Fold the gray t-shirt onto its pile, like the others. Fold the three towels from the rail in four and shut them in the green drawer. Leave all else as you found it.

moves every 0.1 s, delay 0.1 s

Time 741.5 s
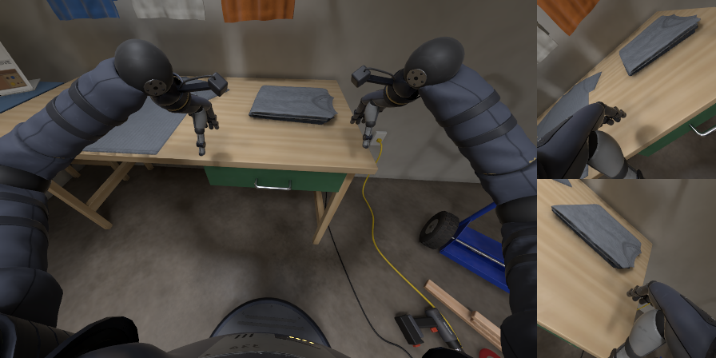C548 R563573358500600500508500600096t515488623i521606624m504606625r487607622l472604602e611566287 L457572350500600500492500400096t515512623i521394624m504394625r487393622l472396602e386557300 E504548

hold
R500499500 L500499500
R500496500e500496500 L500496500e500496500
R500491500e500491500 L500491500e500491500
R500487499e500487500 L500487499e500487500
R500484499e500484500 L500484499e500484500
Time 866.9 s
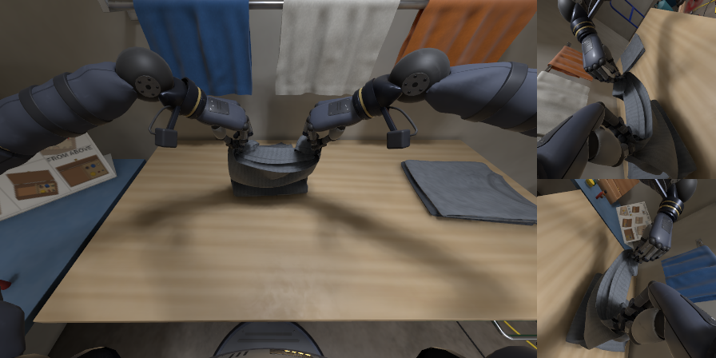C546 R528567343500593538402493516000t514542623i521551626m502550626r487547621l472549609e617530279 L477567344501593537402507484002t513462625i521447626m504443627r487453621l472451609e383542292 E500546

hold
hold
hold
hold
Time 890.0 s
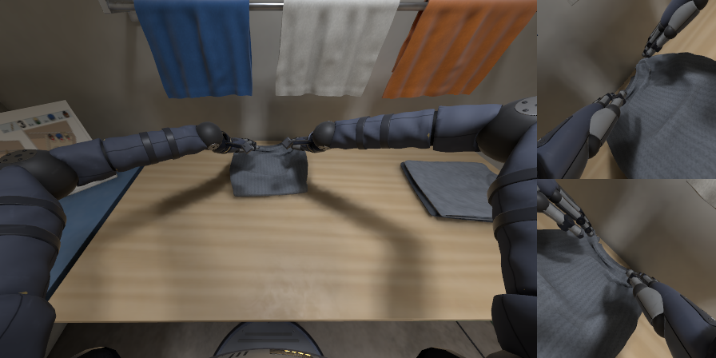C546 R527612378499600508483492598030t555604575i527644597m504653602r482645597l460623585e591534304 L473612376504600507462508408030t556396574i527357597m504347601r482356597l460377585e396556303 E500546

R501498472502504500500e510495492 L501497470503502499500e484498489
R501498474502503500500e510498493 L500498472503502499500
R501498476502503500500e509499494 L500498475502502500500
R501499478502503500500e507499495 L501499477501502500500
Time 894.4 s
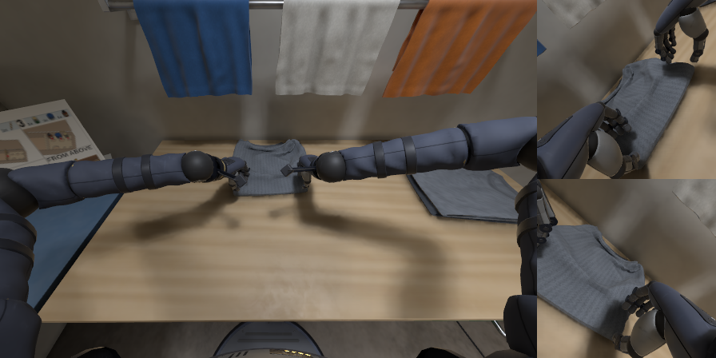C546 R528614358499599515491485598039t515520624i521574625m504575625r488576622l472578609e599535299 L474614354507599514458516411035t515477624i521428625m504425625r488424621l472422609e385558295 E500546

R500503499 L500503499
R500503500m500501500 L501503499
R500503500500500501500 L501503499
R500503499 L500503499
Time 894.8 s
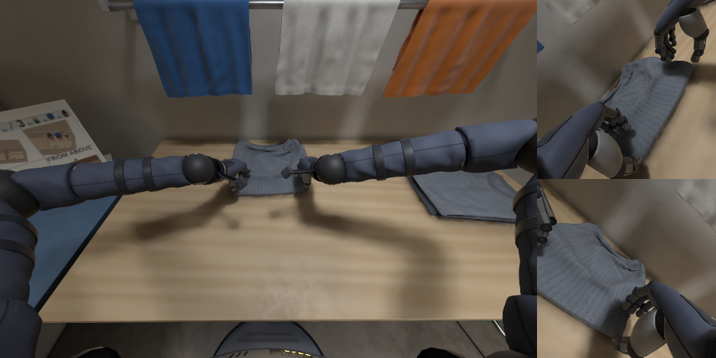C546 R528615358499599515491485598041t515519624i521575625m504575625r488576622l472578609e599536299 L474615354507599514458516411041t515481624i521425626m504425626r488424621l472422609e386559295 E500546

R500503499 L500503499
L500503499
R500502500
L500501500
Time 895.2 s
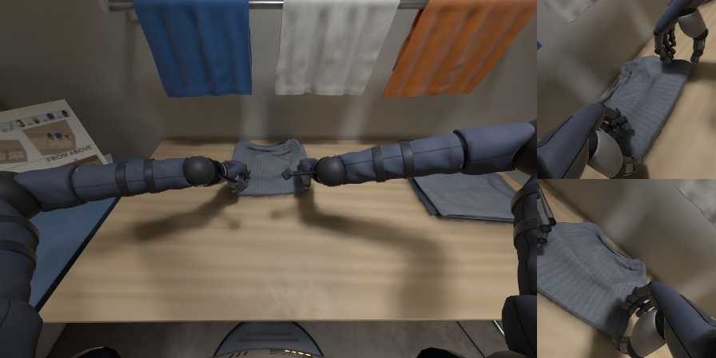C546 R528617357498599515491485598042t515519624i521575625m504575625r488576622l472578609e599537299 L474617353507599514458516411042t515481624i521425626m504425626r488424621l472422609e386560295 E500546

hold
hold
R500500500 L500500500
R500502500 L500503500
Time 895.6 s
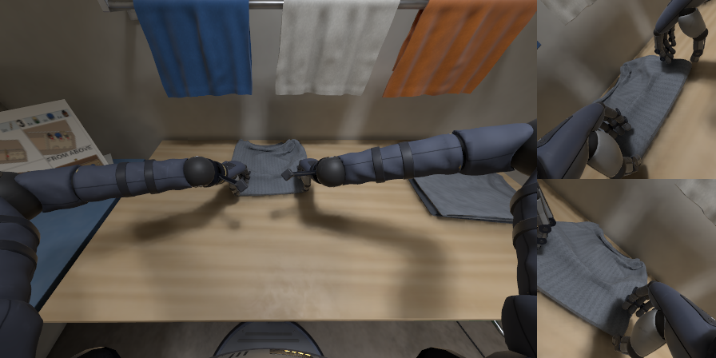C546 R528617357498599515491485598042t515519624i521575625m504575625r488576622l472578609e599537300 L474617353507599514458515411042t515481624i521425626m504425626r488424621l472422609e386560295 E500546

R500505501 L500505501
R500507503e496501503 L500506501
R500508504 L500507501
R500508503 L500508501
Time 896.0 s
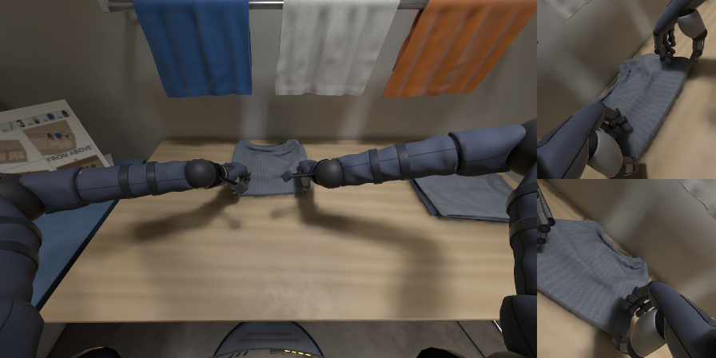C546 R528619358498599515491485598042t515519624i521575625m504575625r488576622l472578609e598538300 L474619354507599514458516411042t515481624i521425626m504425626r488424621l472422609e386561295 E500546

R500508503 L500508501
R500506503 L500507502
R500505502501501500500 L500506502
R500503501
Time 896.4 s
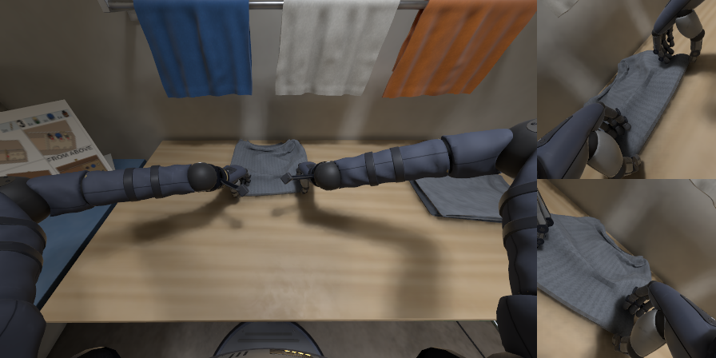C546 R528623360498599515491484598042t515519624i521575625m504575625r488576622l472578609e597540301 L474623354507599514458515411042t515481624i521425626m504425626r488424621l472422609e386563295 E500546

hold
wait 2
R500501500 L500501500
R500502500 L500502500
R500503501 L500503500
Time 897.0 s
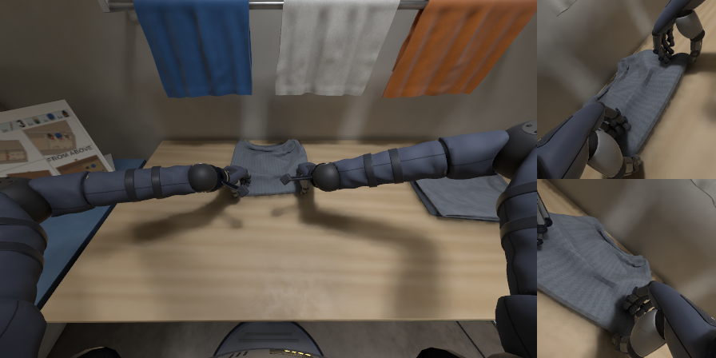C546 R528623360499599516492484598042t515519624i521575625m504575625r488576622l472578609e597541302 L474623354507599514458516411042t515481624i521425626m504425626r488424621l472422609e386564295 E500546

R500503501 L501503500
R500503500 L501504501
R500504500 L500503501
R500504501 L500503500
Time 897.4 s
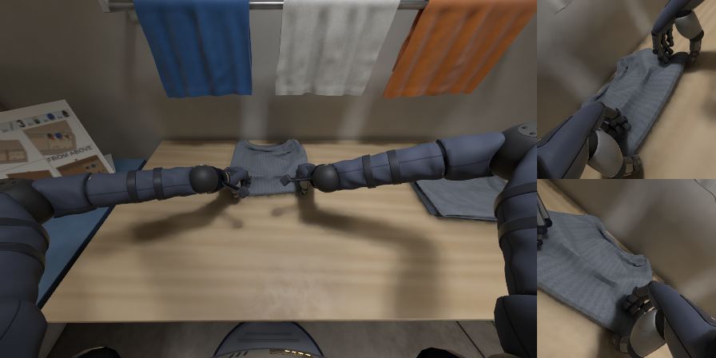C546 R528625360499599516492484598042t515519624i521575625m504575625r488576622l472578609e597542302 L474625355507599514458516411042t515481624i521425626m504425626r488424621l472422609e387565296 E500546

R500504501 L500503500
R500504500i500500501m500500501 L500503500500499500500i500500499
L500503500m500499499
L501504501500500500500
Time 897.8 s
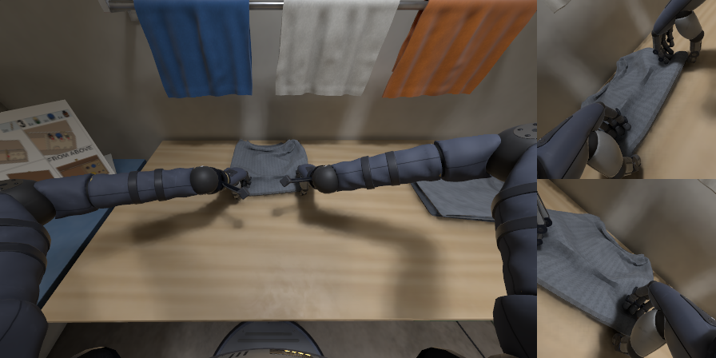C546 R528626361499599516492483598041t515519624i521575625m504575625r488576622l472578609e597543303 L474626355507599515459516410042t515481624i521425626m504425626r488424621l472422609e387566296 E500546

R501504501
Ri500501500
hold
Rt500499501 Li500500501m500499501
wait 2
Rm500501500
Rt500504500i500495500m500495500r500496500l500497500 Lt500496500i500505500m500504500r500504500l500503500
Rt500505500i500494500m500494500r500495500l500496500 Lt500495500i500506500m500505500r500505500l500504500
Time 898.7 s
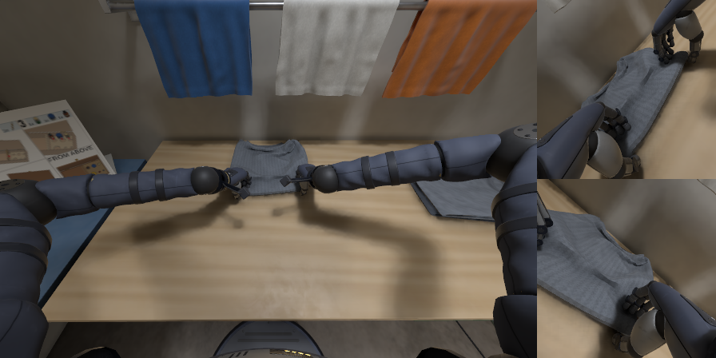C546 R528625361498599516492484598041t515519625i521575626m504575626r488576622l472578609e597543303 L474626355507599515459516410042t515482624i521425626m504424625r488424621l472422609e387566296 E500546

Rt500506500i500494500r500495500l500496500 Li500506500m500505500l500504500
R500505500t500506500i500493500m500494500r500495500l500496500 Lt500495500i500507500m500505500r500505500l500504500
Rt500505500i500493500m500494500r500495500l500496500 Li500507499m500505500r500505500l500505500
Rt500506499i500493499m500494499r500495500l500495500 L499504500t500496500i500507499m500505500l500505500
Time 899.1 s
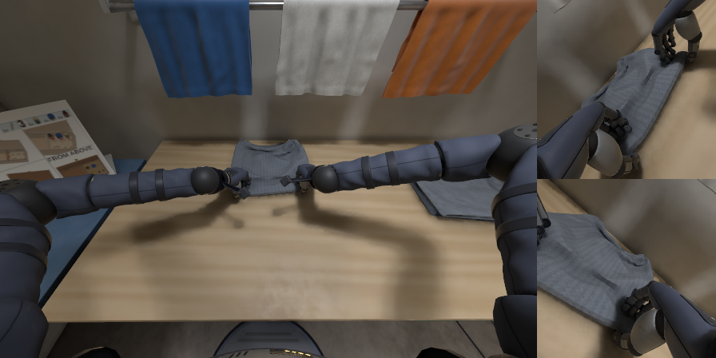C546 R528626361498599517492483598032t515524625i521570626m504571626r488570622l472574609e597543303 L474626355507599515458516410034t515478624i521430626m504429625r488429621l472427609e387566296 E500546

Rt500506499i500492499m500494499r500495500l500495500 Lt500496500i500507499m500505500r500505500l500505500
R501505499i500492499m500494499r500494500l500495500 Lt500495500m500505500r500505500l500505500
Rt500504500m500495500r500494500l501494500 L500505500t500495500i500505500m500505500r500505500l500506500
Rt500504500i500498499m500495500r500494500l501494500 Lt500495500i500506500m500505500r500505500l500506500
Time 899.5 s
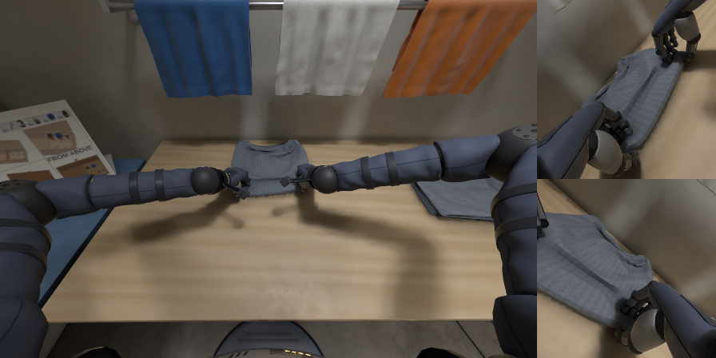C546 R528626361499599517492483598021t515528624i521564626m504565625r488564622l472568609e597544303 L474626355507599515458517411024t515474624i521436626m504434625r488435622l472433609e387566296 E500546

R500506499t500504500m500495500r500494500l500494500 Lt500495500i500506500m500506500r500505500l501506500
Rt500506500m500494500r500494500l500494500 Lt500495500i500507500m500506500r500505500l501506500
Rt500506500i500499500m500499500r500494500l500494500 Lt500495500i500508499m500506499r500505500l500506500
Rt500507499r500494499l500494500 Lt500494500i500509499m500502499r500505500l500506500
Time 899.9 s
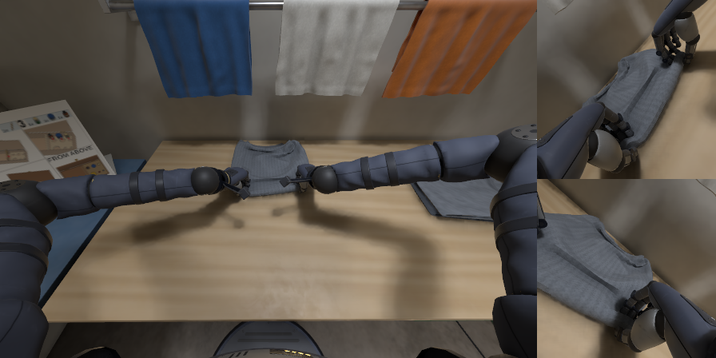C546 R528626361499598517492483598019t515529625i521564625m504563626r488557622l472560610e597544303 L474626356507599516458517411016t515469625i521439627m504438626r488441622l473440609e387566296 E500546

Rt500505499m500497499r500499499l500497500 Lt500493499i500504498r500505500l500506500
R501505499t501516495i500493498m500493498r500502499l500502500 Lt500492499r500506500l500506500
Rt502527490i499486496m501490497 Lt500492499r500506500l500505500
Rt503534484i499482493m501488495r500502500 L499506499r500506499
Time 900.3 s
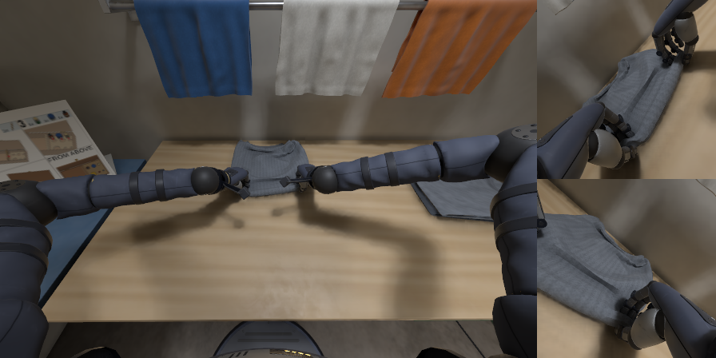C546 R528626361499598517492483598015t516533625i521564626m504563626r488554621l472556610e597544303 L474625356507599516459517411011t515465625i521441626m504439625r488446622l472448610e387566296 E500546

Rt502526487m501490496 Lt500493498i499505499m500502500r500500499l500497500
R501506499t502525487l500499500 Lt501480492i499513496m500506498l501495500
Lt503469486i499519493m501509497r500499499
Lt503467484i499521492m501510496
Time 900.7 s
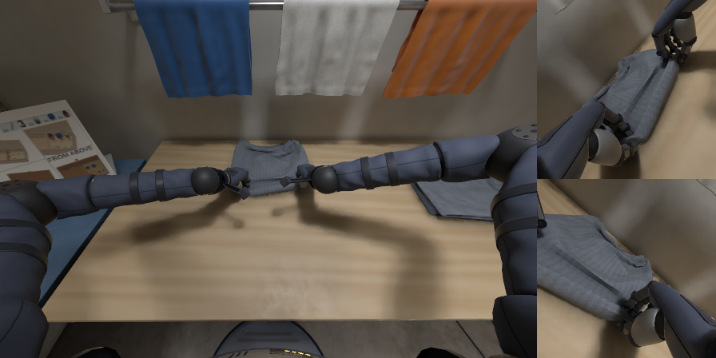C546 R528626361498598517492483598004t517542622i521561625m505560625r488556621l472558610e597544303 L474626356507599516458517411007t516462625i521441626m504439626r487447622l472448610e387566296 E500546

Lt503470484
Rr500499500
Lt502469484r500502500l500501500
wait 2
Rm500490497 L500505499
hold
L500506499
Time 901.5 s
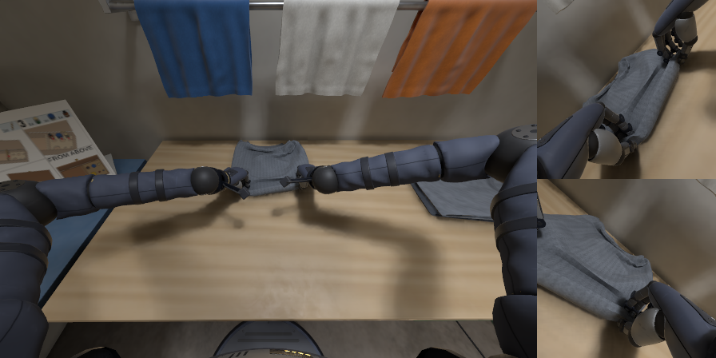C546 R528626361498598517492483598004t517542622i521561625m504560625r488555621l472557610e597544303 L474625356507599516459517411002t517459624i524443626m505441625r487446622l473447610e387566296 E500546

R501505499i499484494
Rt502525487
hold
R501506500
L500505499
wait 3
R502499499 L500500499
R502493500498500499500 L500494500
R501488501l500499500 L499488501498500501500
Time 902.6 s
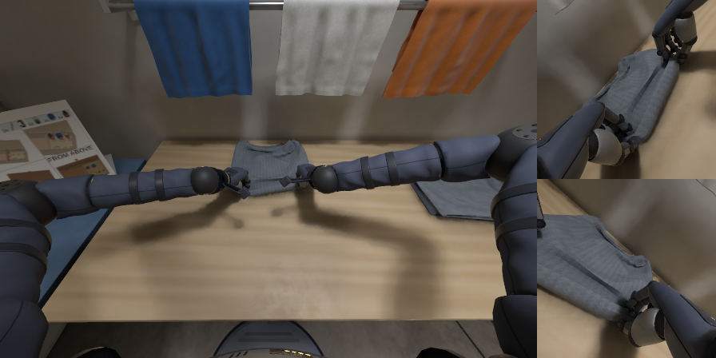C546 R528625361499599517492483598003t517542622i521561625m504559625r488555621l472557610e597543302 L474625355507599515459517410002t517459624i524443626m505441625r487446622l473447610e387566296 E500546

R500484501499499500500 L499484501m500508496
R501480501 L500481501
R501479502499500500500e500483496 L500480501
R500478502498500500500 L500478503499500500500
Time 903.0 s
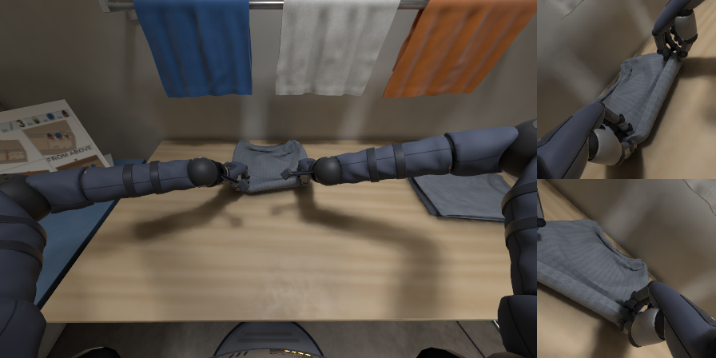C546 R528619361499599515491485598003t517542622i521561625m504559625r488555621l472556610e598539301 L474619355506599513459515410002t517459624i524443626m504441625r487446622l473447610e387562296 E500546

R499477502 L500477503498500501500
R500476503498500500500 L500476503498501501500m500508497e502482503
R501476503497500500500 L501476503498501501500
R500475503 L500476503498500501500
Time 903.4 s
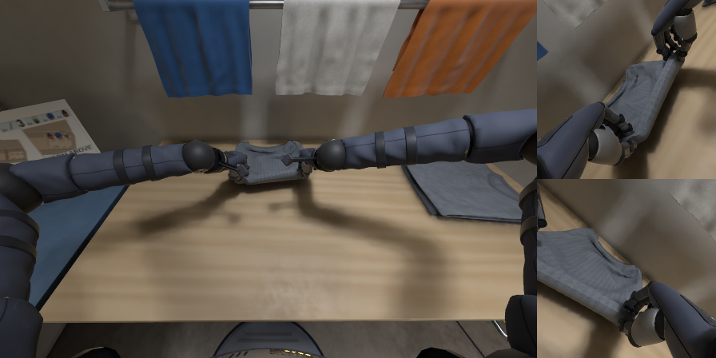C546 R528608362499599513491487599003t517542622i521561625m504559625r488555621l472556610e598531298 L474608357506599511458513410002t517459624i524443626m504441625r487446622l473447610e387555297 E500546

R499476503498500499500e498483496 L500476503498500501500
R500477503497500499500e497483496 L500476503498500501500
R500477503e498486496 L500477503497500501500
R500478503498500500500e498489496 L501478503
